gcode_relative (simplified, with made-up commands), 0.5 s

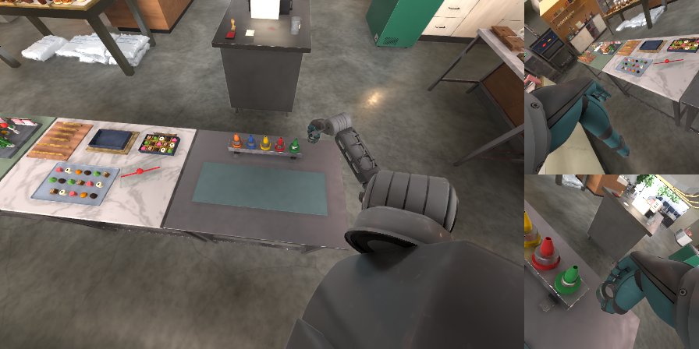R 266 -688 129, 0 -1 -100, 65 -76 1, 38, tips 15 19 124, 24 72 126, 6 72 125, -10 42 57. L 553 293 437, 0 0 -100, -100 0 0, 96, tips 15 12 123, 21 -106 124, 4 -106 125, -13 -107 122. Base. Head -60 62. Camera 192 -56 819, 24 -41 -88, -86 -50 0

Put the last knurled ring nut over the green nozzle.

T1 G91 G1 X59.4 Y43.4 Z16.5 A0.3 B-0.2 C21.2 S23.5
